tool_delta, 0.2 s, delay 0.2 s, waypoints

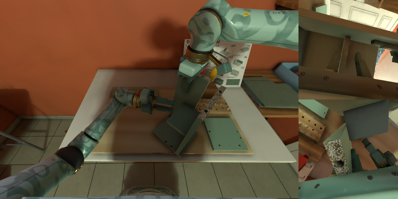R 141 298 308, 1 100 0, -69 0 -73, 15. L 88 369 274, 97 -2 -26, -2 -100 1, 34. Base. Head 0 50. Camera 556, 0 77 64, 100 0 0

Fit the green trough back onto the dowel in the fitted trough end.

R500499522499500500485 L501500500500500500500 B500500500 E501500
